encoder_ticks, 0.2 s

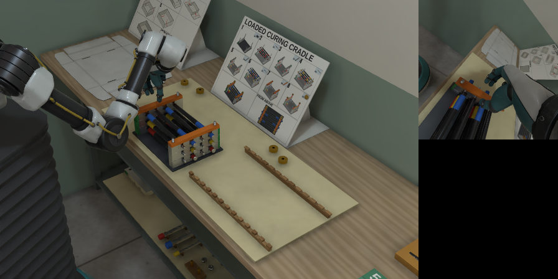R joints 32 17 99 52 -107 -47, 511 -229 139, 0 -2 -100, 40 91 -1, 41, tips 15 19 124, 24 74 126, 7 74 126, -10 41 66, -22 39 59. Torso joints 348. Base. Camera -793 -1185 1138, 70 40 -59, 50 -87 0
2409,2245,3174,2641,836,1510,41,15,19,124,24,74,126,7,74,126,-10,41,66,-22,39,59,348,0,0,2048

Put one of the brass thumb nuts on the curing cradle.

2423,2254,3183,2663,823,1532,41,15,18,124,24,75,125,7,74,126,-10,41,67,-22,40,59,348,0,0,2048
